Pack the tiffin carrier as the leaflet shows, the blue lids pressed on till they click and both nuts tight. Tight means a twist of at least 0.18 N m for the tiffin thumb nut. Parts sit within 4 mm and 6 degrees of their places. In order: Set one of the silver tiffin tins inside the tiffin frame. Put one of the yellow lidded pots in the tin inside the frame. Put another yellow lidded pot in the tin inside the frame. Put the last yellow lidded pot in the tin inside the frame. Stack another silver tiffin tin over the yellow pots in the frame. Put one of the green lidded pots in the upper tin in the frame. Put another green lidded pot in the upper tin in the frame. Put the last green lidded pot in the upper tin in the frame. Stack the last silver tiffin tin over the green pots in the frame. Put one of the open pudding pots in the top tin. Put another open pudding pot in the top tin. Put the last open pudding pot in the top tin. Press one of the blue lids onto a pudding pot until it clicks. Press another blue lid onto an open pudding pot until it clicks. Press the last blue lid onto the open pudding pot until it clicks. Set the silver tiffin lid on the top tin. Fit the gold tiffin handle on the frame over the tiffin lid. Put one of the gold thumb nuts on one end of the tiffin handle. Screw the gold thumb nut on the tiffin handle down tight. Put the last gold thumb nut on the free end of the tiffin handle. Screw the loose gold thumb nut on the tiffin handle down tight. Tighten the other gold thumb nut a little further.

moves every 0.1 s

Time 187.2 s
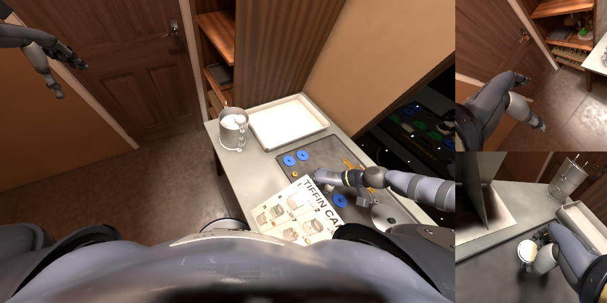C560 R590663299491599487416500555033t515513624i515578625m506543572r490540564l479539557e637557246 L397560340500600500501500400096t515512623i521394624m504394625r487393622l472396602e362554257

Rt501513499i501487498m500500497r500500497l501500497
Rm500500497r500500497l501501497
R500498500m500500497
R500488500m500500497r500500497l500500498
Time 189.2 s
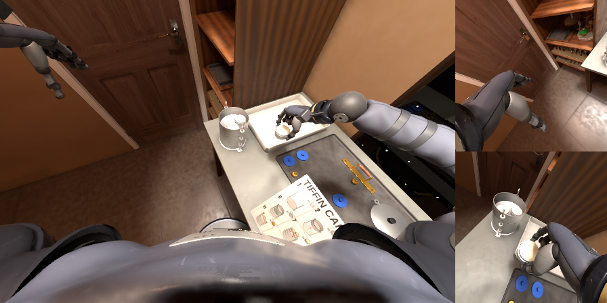C560 R549613342485599494467501594034t515513624i515578625m506545563r490543556l478541551e630564270 L397560340500600500501500400096t515512623i521394624m504394625r487393622l472396602e362554257

R469489526500519500500
R469491524501519500500
R470492523501519500500
R470493523500519500500
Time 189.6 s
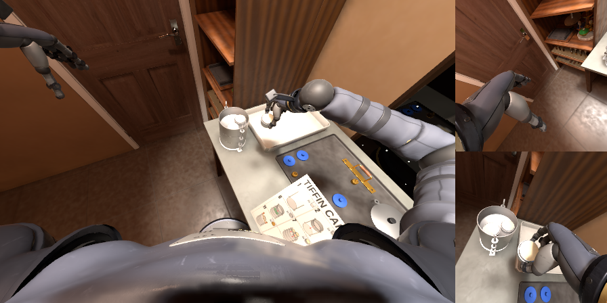C560 R536609352484599499495500600034t515513624i515578625m506545563r490543556l478541551e618571287 L398560340500600500501500400096t515512623i521394624m504394625r487393622l472396602e362554257

R469493522500519500500
R468495522500519500500e457505538
R467496522500519500500e456502535
R466496521500518499500
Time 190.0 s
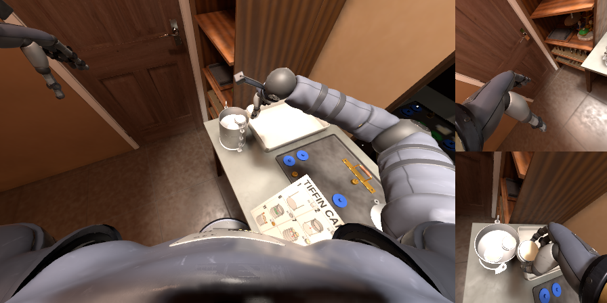C560 R522607362484599503523500597034t515513624i515578625m506545563r490543556l478541551e600574303 L398560340500600500501500400096t515512623i521394624m504394625r487393622l472396602e362554257

R464497521500518499500
R461500521500519500500
R459505521500518500500
R462515519500515500500
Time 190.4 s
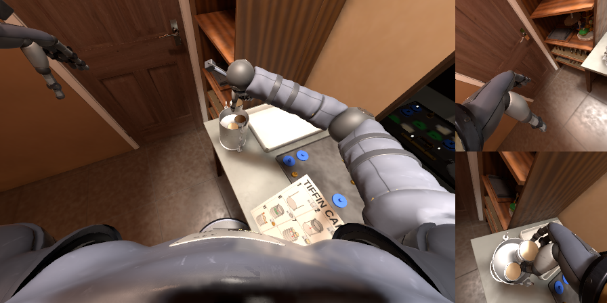C560 R506608371486599507547501588034t515513624i515578625m506545563r490543556l478541551e577576314 L398560340500600500501500400096t515512623i521394624m504394625r487393622l472396602e362554257

R468524515501511500500
R481526508501507500500e473508502
R492523503e488506500
R499513501
